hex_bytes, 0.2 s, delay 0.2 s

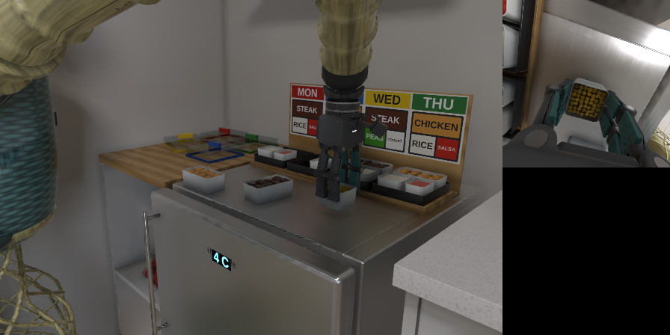R 172 262 773, 0 100 1, -73 0 -69, 56. Base. Camera 315, 0 27 96, 100 1 0

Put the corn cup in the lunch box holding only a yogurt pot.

6726DE70C800800800844800800800
